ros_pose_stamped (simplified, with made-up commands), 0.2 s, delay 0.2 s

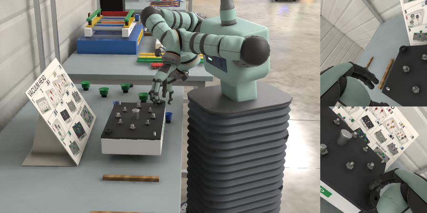R 391 107 125, 0 0 -100, 84 -55 0, 45, tips 12 12 104, 20 67 105, 6 73 106. L 472 291 218, 0 0 -100, -77 -64 0, 38, tips 13 -14 105, 20 -65 106, 5 -64 105. Base. Camera 1005 1622 750, -34 -86 -37, -93 37 0
right_pose: {position: {x: 0.3905, y: 0.1068, z: 0.1254}, orientation: {x: -0.879, y: -0.476, z: 0.000, w: 0.002}}
right_gripper: {position: 0.0453}
right_thumb: {thumb_x: 0.0123, thumb_y: 0.0118, thumb_z: 0.1044}
right_index: {index_x: 0.0203, index_y: 0.0666, index_z: 0.1049}
right_middle: {middle_x: 0.0062, middle_y: 0.0730, middle_z: 0.1056}
left_pose: {position: {x: 0.4717, y: 0.2907, z: 0.2182}, orientation: {x: 0.905, y: -0.426, z: 0.001, w: 0.000}}
left_gripper: {position: 0.0378}
left_thumb: {thumb_x: 0.0129, thumb_y: -0.0139, thumb_z: 0.1047}
left_index: {index_x: 0.0196, index_y: -0.0645, index_z: 0.1056}
left_middle: {middle_x: 0.0050, middle_y: -0.0642, middle_z: 0.1053}
base: {forward: 0.0000, left: 0.0000, turn_left: 0.000}

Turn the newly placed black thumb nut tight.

right_pose: {position: {x: 0.3700, y: 0.0846, z: 0.1245}, orientation: {x: -0.881, y: -0.474, z: 0.001, w: 0.001}}
right_gripper: {position: 0.0424}
right_thumb: {thumb_x: 0.0119, thumb_y: 0.0121, thumb_z: 0.1044}
right_index: {index_x: 0.0203, index_y: 0.0668, index_z: 0.1049}
right_middle: {middle_x: 0.0057, middle_y: 0.0666, middle_z: 0.1051}
left_pose: {position: {x: 0.4715, y: 0.2911, z: 0.2183}, orientation: {x: 0.905, y: -0.426, z: 0.001, w: -0.001}}
left_thumb: {thumb_x: 0.0136, thumb_y: -0.0139, thumb_z: 0.1049}
left_middle: {middle_x: 0.0050, middle_y: -0.0643, middle_z: 0.1053}
base: {forward: -0.0001, left: -0.0001, turn_left: 0.000}
